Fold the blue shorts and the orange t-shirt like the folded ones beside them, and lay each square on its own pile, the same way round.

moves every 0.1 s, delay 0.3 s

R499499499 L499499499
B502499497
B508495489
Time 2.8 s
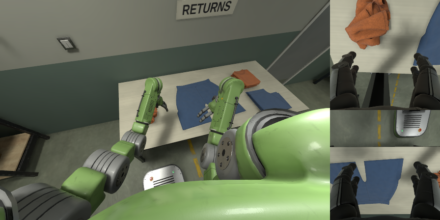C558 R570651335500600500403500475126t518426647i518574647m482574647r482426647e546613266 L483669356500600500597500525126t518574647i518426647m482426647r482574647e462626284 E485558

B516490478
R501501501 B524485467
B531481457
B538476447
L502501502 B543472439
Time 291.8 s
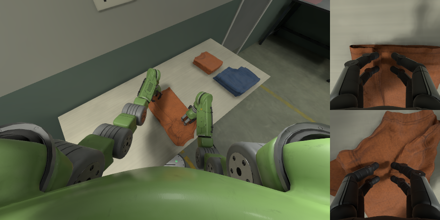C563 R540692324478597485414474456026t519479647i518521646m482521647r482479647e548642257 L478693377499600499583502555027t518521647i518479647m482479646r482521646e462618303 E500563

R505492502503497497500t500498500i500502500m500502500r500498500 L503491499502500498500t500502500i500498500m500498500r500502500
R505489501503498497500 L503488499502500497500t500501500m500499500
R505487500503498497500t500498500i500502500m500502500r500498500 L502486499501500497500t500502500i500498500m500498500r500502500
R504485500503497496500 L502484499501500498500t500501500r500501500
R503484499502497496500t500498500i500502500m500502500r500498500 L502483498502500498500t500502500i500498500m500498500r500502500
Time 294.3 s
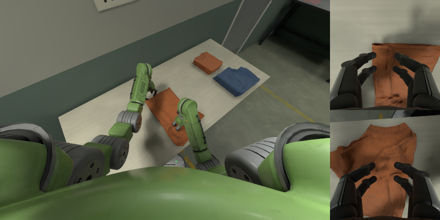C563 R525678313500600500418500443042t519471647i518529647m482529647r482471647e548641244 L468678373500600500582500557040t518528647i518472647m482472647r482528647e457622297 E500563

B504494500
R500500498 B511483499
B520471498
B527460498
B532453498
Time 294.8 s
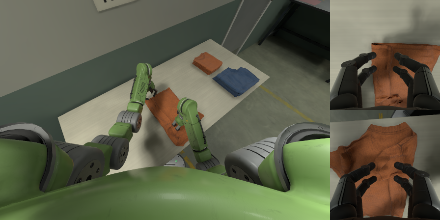C563 R526678313501600500418501443042t519471647i518529647m482529647r482471647e550641245 L469678373501600501582499557040t518528647i518472647m482472647r482528647e459622298 E500563

B533450498
R501500500 B533450497
B531453497
B527459498
B521468499
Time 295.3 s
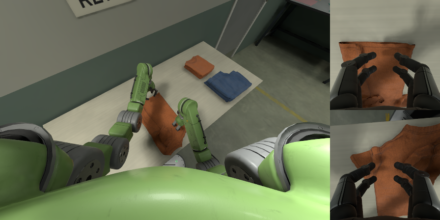C563 R525679312500600499418499443042t519471647i518529647m482529647r482471647e544641241 L468678372500600500582500557040t518528647i518472647m482472647r482528647e453622294 E500563

B514480499
B506491499
hold
hold
hold
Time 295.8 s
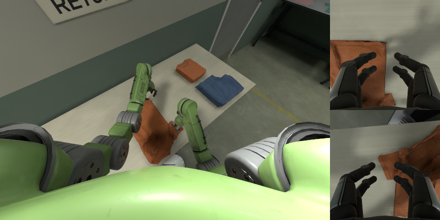C563 R524678312499600499418499443042t519471647i518529647m482529647r482471647e546641242 L467678372499600500582500557040t518528647i518472647m482472647r482528647e454622295 E500563

hold
hold
hold
hold
hold
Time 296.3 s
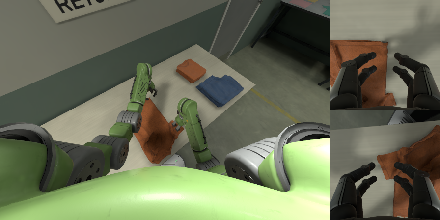C563 R525678313500600500418500443042t519471647i518529647m482529647r482471647e548641244 L469678373500600500582500557040t518528647i518472647m482472647r482528647e457622297 E500563

hold
hold
R500502499 L500502499
R501508500e500508501 L500508500e500508501
R501514500e499515501 L500513500e500515501
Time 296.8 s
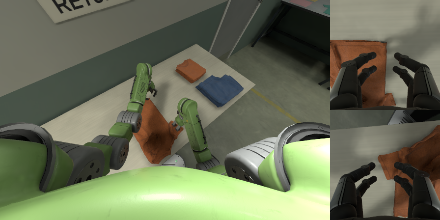C563 R525678313500600500418500443042t519471647i518529647m482529647r482471647e548641244 L469678373500600500582500557040t518528647i518472647m482472647r482528647e457622297 E500563

R500515500e500517501 L500514499e500516501
R499509499e500510501 L500508499e500509501
hold
L500499499
hold
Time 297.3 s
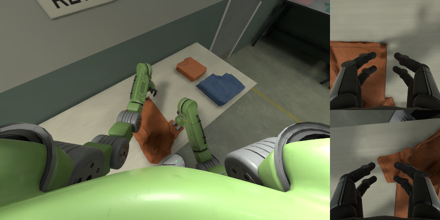C563 R525678313500600500418500443042t519471647i518529647m482529647r482471647e548641243 L468678372500600500582500557040t518528647i518472647m482472647r482528647e456622296 E500563

hold
R501501500500499500500 L500501499
R501506500500496500500 L499506499
R501512500500492500500 L499512500
R501516500501489500500 L499516500
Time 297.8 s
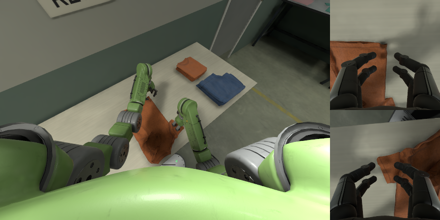C563 R525678313500600500418500443042t519471647i518529647m482529647r482471647e548641244 L468678373500600500582500557040t518528647i518472647m482472647r482528647e456622297 E500563

R502516500501489500500 L499517500
R502516500500489500500 L499517500
R501515500500490500500 L499515500
R501509500501494500500 L499509499
hold
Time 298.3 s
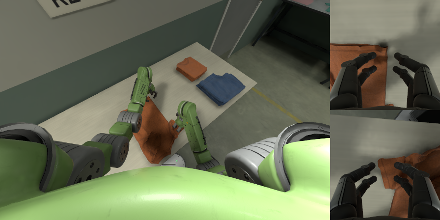C563 R526687313500600499430500429042t519471647i518529647m482529647r482471647e549642242 L468687373500600500582500557040t518528647i518472647m482472647r482528647e456623297 E500563

hold
L500499499500501500500
hold
hold
hold
